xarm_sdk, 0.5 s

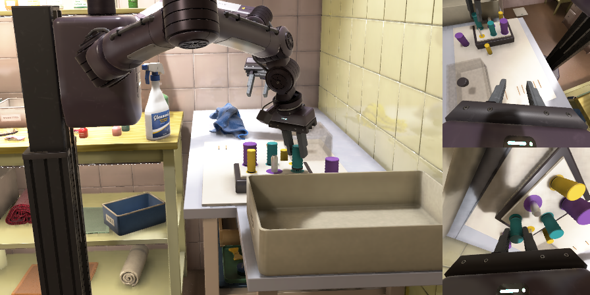R 523 -200 103, 25 20 -95, -65 76 0, 27. L 500 178 186, -31 -58 -75, -88 48 0, 43. Base. Camera 185 -1326 457, 12 95 -28, 99 -13 -2
right.set_servo_cartesian([523.0, -200.4, 102.7, -179.8, 18.7, -139.7])
right.set_gripper_position(206)
left.set_servo_cartesian([500.4, 178.0, 186.2, -179.8, -41.2, -118.8])
left.set_gripper_position(334)
base.move(0.0, 0.0, 0.0)

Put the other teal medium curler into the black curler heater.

right.set_servo_cartesian([522.7, -200.2, 94.9, -179.9, 18.7, -139.7])
right.set_gripper_position(322)
left.set_servo_cartesian([500.3, 178.2, 186.2, -179.8, -41.3, -118.8])
base.move(-0.1, -0.2, 0.0)
